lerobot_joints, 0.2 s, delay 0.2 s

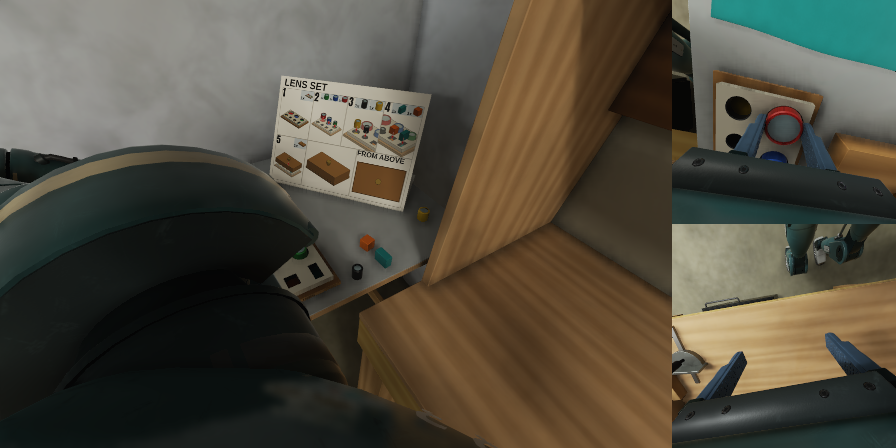R joints 126 70 -114 138 -75 88 -115, 297 -252 1070, 0 -1 -100, 0 100 -1, 110. L joints 80 136 -114 130 75 -62 -8, 98 494 892, -1 0 -100, 6 100 0, 49. Torso joints 443. Base. Head 57 43. Camera 74 68 1376, 40 62 -68, 84 -54 0
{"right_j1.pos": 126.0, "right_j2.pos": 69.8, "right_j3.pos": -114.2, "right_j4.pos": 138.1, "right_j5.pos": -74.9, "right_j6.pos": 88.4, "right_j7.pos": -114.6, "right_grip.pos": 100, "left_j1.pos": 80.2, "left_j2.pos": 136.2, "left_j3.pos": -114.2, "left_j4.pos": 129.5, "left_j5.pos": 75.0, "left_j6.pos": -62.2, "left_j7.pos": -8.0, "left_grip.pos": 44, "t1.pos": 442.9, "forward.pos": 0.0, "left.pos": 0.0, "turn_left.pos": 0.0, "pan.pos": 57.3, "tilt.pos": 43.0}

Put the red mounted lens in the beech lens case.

{"right_j1.pos": 126.1, "right_j2.pos": 69.0, "right_j3.pos": -114.0, "right_j4.pos": 137.9, "right_j5.pos": -74.4, "right_j6.pos": 88.4, "right_j7.pos": -114.1, "right_grip.pos": 100, "left_j1.pos": 80.8, "left_j2.pos": 134.7, "left_j3.pos": -117.1, "left_j4.pos": 127.7, "left_j5.pos": 74.0, "left_j6.pos": -60.2, "left_j7.pos": -7.9, "left_grip.pos": 37, "t1.pos": 441.5, "forward.pos": 0.1, "left.pos": 0.0, "turn_left.pos": 0.0, "pan.pos": 57.2, "tilt.pos": 43.0}
